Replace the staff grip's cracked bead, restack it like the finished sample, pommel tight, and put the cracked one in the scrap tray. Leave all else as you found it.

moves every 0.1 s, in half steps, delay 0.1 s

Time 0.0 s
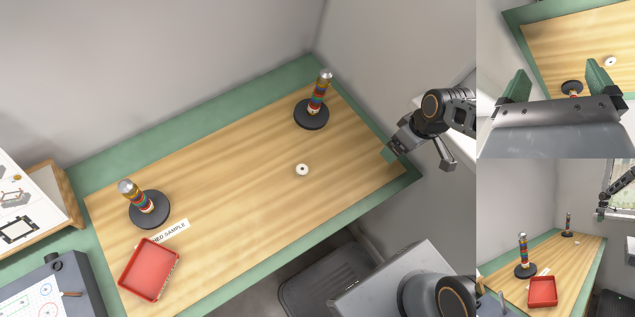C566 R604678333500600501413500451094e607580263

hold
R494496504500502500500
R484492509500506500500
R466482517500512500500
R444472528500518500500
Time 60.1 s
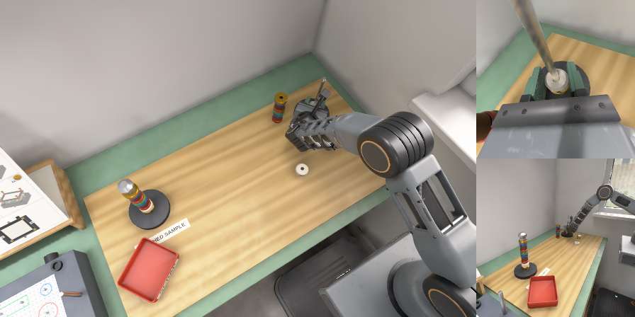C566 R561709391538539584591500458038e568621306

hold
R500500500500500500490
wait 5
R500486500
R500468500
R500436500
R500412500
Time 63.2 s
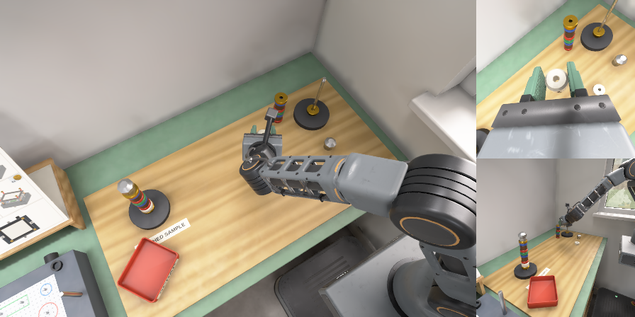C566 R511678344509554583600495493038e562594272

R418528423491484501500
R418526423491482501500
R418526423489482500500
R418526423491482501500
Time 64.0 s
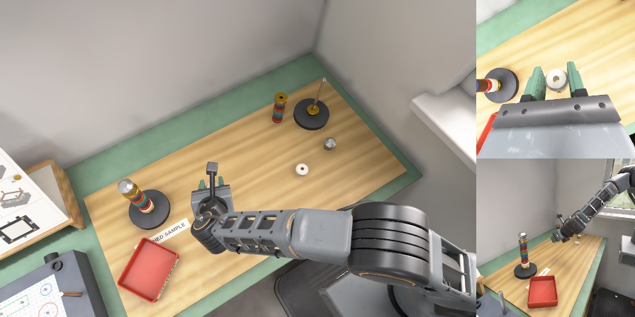C566 R476689311490565575598495518038e547603260

R419526422489484500500
R418526423489484500500
R418528423491482501500
R420526424491482501500
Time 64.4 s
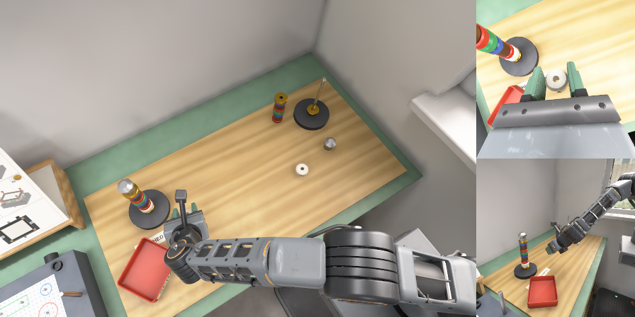C566 R459695294481570569595496530038e539612254

R419526422491482501500
R419526422491484501500
R422526425491484501500
R429522434491484501500
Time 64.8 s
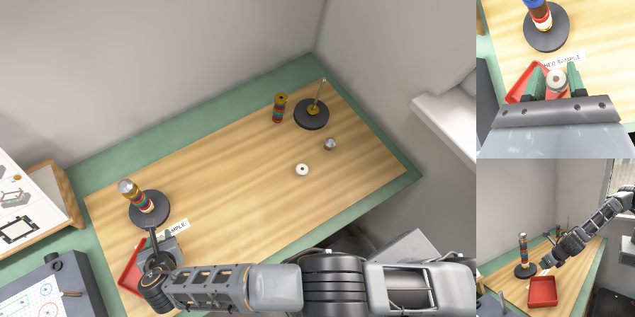C566 R442701277473574561591498541038e532625247

R448516452494488500500
R467510470496494500500
R485504488
R495500496499498502500
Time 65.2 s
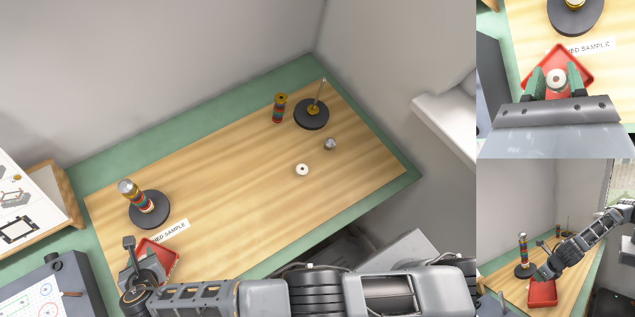C566 R432704268469577556588500548038e528638243

hold
hold
hold
R499510497
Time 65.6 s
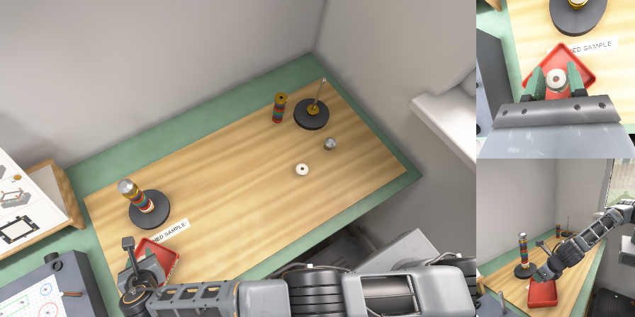C566 R431704268468577556587501548038e528639243

R498524495
R497544492
R497556492
R498552495
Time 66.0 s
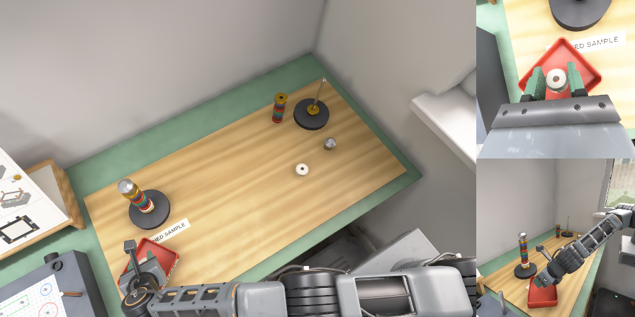C566 R431710266469577556588501548038e527643243

R498538499
R500522500
R500514500
hold
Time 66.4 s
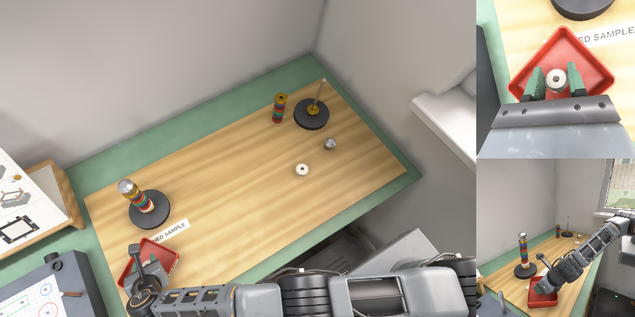C566 R431717266468577556588501548038e526651242

hold
R502504501499500497518
R502502501
hold
R502500501500500500500
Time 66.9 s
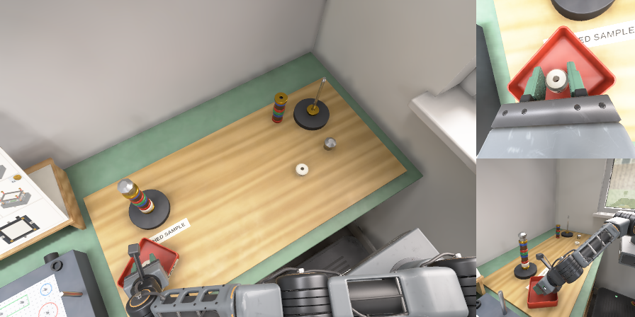C566 R431717266469577556587500548038e526651242

hold
R500498500
hold
hold
hold
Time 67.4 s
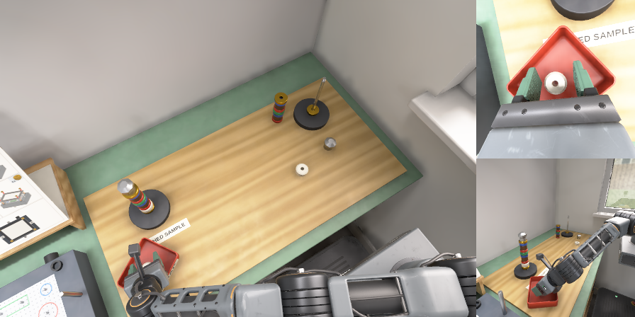C566 R431718266469577556587500548056e526651242

R500486500
R500472500
R500454500
R505448504500500500510
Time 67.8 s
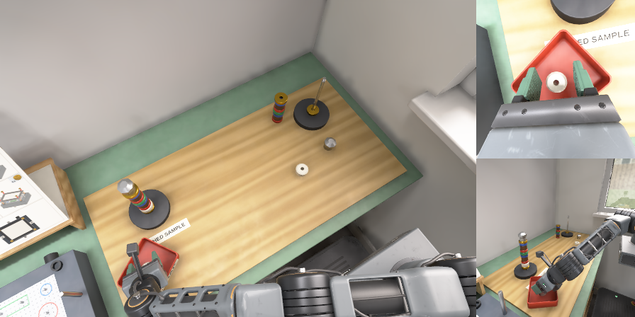C566 R431714266469577556587500548056e526649242

R519456512502502501500
R538470523504504501500
R562486539507504503500
R581496551509504504500
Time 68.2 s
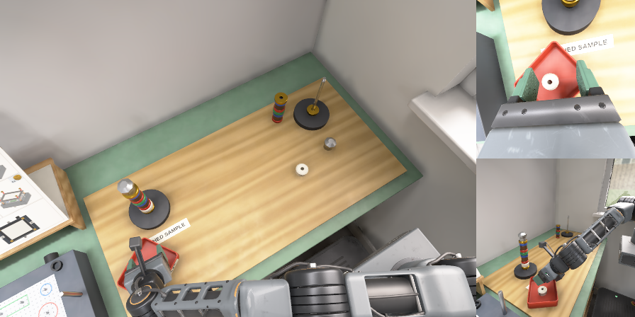C566 R436705269469575558588500547066e528636243

R594500556509506504500
R596502556510506502500
R594504556510506502500
R594504557509506504500
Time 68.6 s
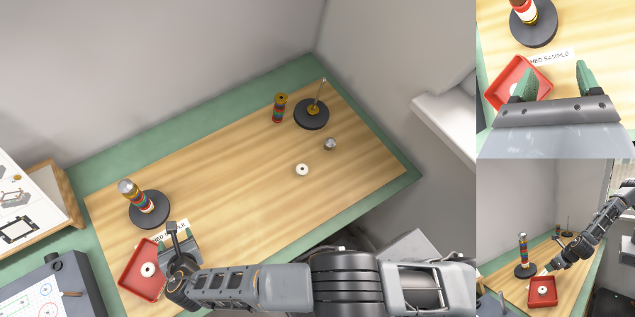C566 R453705280469571564590500544066e535618247

R595504558511506504500
R594504556512506502500
R594504556510506502500
R594504557509506504500
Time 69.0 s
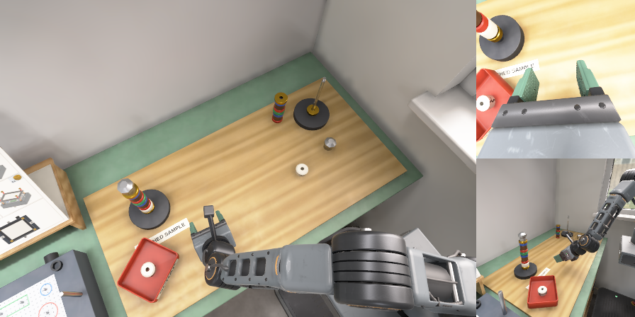C566 R475706293470564571591499540066e542608252

R594502557511508504500
R592502557511508504500
R592502555512506502500
R594502556510506502500
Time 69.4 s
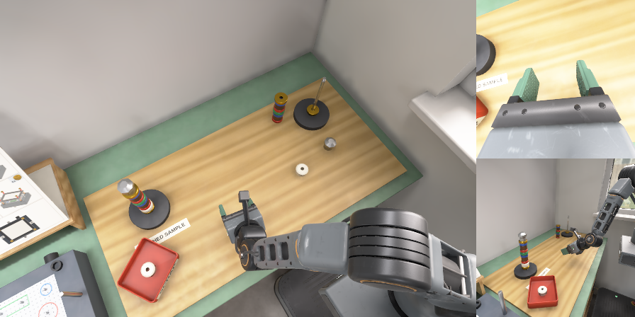C566 R495707305471557577593499536066e547603258

R594502558509506504500
R594502557511506504500
R594504556511506504500
R592504555509506504500
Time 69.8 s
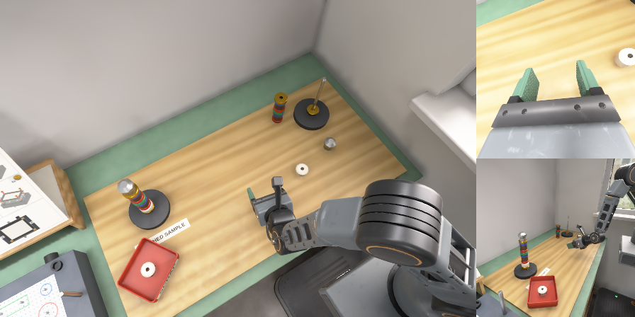C566 R515707318473551582595499532066e551601266

R592502555509506504500
R592502555511506504500
R588502551512506502500
R578502547510506502500
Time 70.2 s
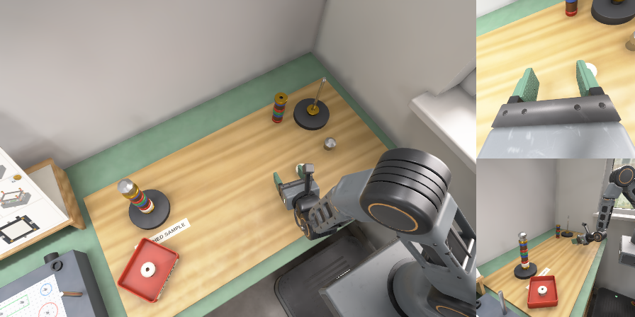C566 R532708328474545586596500529066e556602278

R559502536506504502500
R537502521504504501500
R516500508
hold
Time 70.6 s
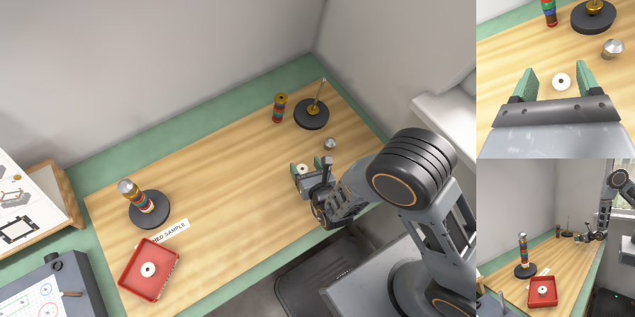C566 R545708336477540589597500526066e562604287

R500500500
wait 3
R500508506
R500520511500498500490
R502534511
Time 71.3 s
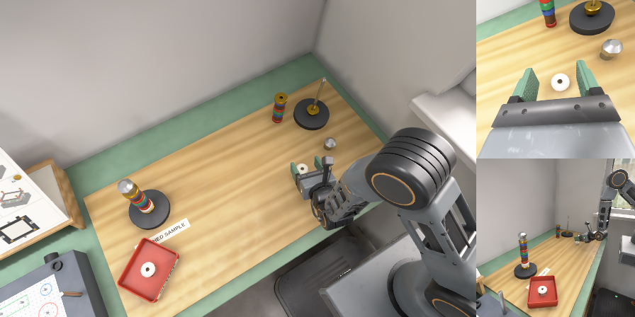C566 R546709336477540589597499525066e562605288

R501542509
R500540504
R499530502
R501516498
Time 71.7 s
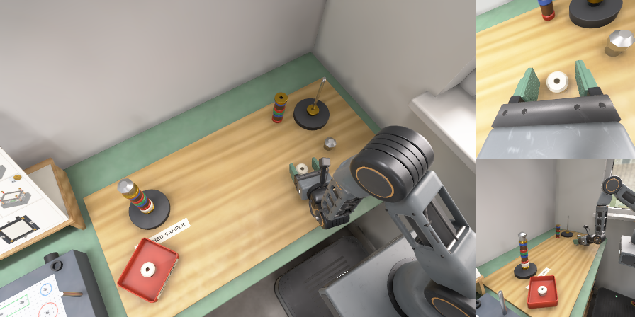C566 R546717338477540589597499526059e559612293

hold
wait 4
R500500500500500500475
hold
hold
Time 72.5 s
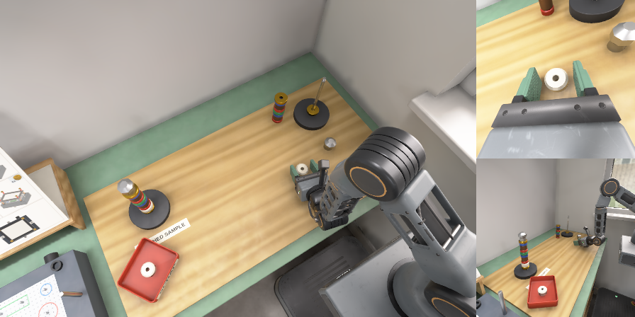C566 R546719338476540589597499526056e558614294

hold
hold
hold
hold
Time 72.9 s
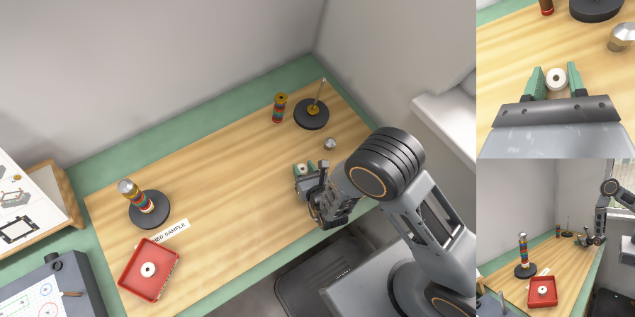C566 R546719338476540589597499526038e558614294

hold
hold
R500500500500500500490
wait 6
R499486502
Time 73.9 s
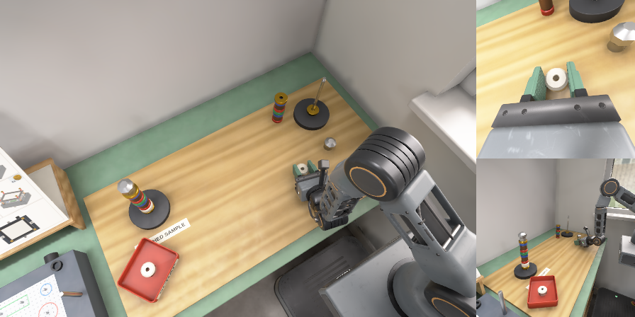C566 R546719338476540589597499526038e558614294

R500470504500502500500
R504448517500508500500
R509432531500514500500
R515422551500524500500
